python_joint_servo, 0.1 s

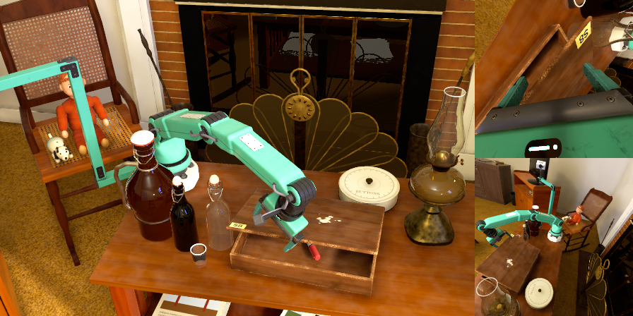R joints -6 61 35 114 83, 541 60 162, -49 -5 -87, -84 -21 49, 110. Camera 1433 -479 1129, -73 37 -58, 49 87 -6
arm.servo_j([-0.111, 1.066, 0.608, 1.986, 1.450])
arm.gripper.move(0.110)

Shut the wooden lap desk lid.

arm.servo_j([-0.105, 1.118, 0.624, 1.922, 1.435])
